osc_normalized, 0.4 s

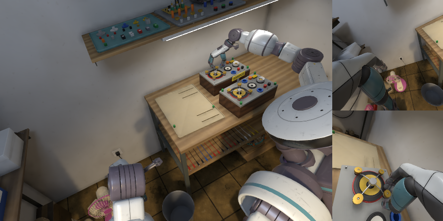R 846 -554 140, 0 0 -100, 81 59 0, 32, tips 21 32 153, 34 84 155, 10 84 154. L 514 456 292, 0 0 -100, -100 0 0, 119, tips 21 14 152, 30 -130 154, 6 -130 154. Base. Camera 130 503 944, 59 -42 -69, -69 -71 -16

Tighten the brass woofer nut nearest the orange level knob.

[0.000, 0.000, 0.000, -0.001, -0.004, 0.005, 0.64, 0.008, 0.033, 0.001, 0.001, -0.047, 0.000, 0.000, -0.029, 0.000, 0.000, 0.000, 0.000, 0.000, 0.000, 0.000, -1.00, 0.000, 0.000, 0.000, 0.000, 0.000, 0.000, 0.000, 0.000, 0.000, 0.000, 0.000, 0.000]
